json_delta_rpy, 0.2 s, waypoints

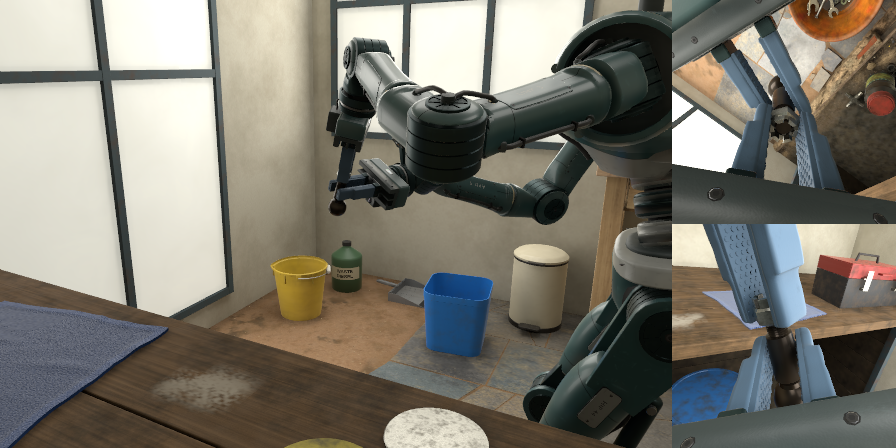R 488 232 165, 49 87 -1, 81 -45 37, 20. L 473 237 200, 31 -22 -92, -28 91 -31, 21. Camera 11 1098 382, 47 -84 -28, -87 -49 -1

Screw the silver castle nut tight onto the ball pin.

{"right": {"position": {"x": -0.1, "y": -0.6, "z": 0.6}, "rotation": {"roll": 0.0, "pitch": -0.3, "yaw": 0.0}, "grip": 0.00}, "left": {"position": {"x": -0.9, "y": 0.6, "z": 0.0}, "rotation": {"roll": 9.5, "pitch": -3.6, "yaw": -25.0}, "grip": 0.00}}
